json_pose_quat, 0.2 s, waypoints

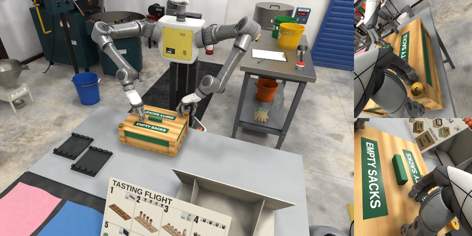R 732 -24 129, 1 1 -100, 65 76 1, 53, tips 13 17 134, 26 86 135, 7 87 135, -11 43 71. L 628 233 130, 0 0 -100, -31 95 0, 46, tips 14 -20 134, 26 -82 135, 7 -83 135, -11 -44 70. Base. Camera 1700 489 918, -77 -23 -60, -30 95 2
{"right": {"position": [0.732, -0.024, 0.129], "rotation": [0.002, 0.346, 0.938, 0.004], "gripper": 0.053, "thumb": [0.013, 0.017, 0.134], "index": [0.026, 0.086, 0.135], "middle": [0.007, 0.087, 0.135], "ring": [-0.011, 0.043, 0.071]}, "left": {"position": [0.628, 0.233, 0.130], "rotation": [0.002, -0.158, 0.988, -0.001], "gripper": 0.046, "thumb": [0.014, -0.020, 0.134], "index": [0.026, -0.082, 0.135], "middle": [0.007, -0.083, 0.135], "ring": [-0.011, -0.044, 0.070]}, "base": [0.000, 0.000, 0.000]}

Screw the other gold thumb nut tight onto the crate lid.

{"right": {"position": [0.732, -0.024, 0.127], "rotation": [0.003, 0.347, 0.938, 0.006], "gripper": 0.055, "thumb": [0.013, 0.015, 0.134]}, "left": {"position": [0.628, 0.232, 0.130], "rotation": [0.002, -0.158, 0.987, -0.001], "middle": [0.007, -0.082, 0.135]}}
